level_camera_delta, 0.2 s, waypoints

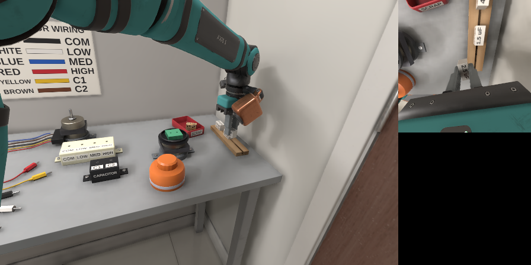R 126 308 620, 0 100 0, 82 0 57, 19. Camera 389, 3 46 89, 100 -7 0

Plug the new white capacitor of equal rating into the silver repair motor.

R444480488500450500481
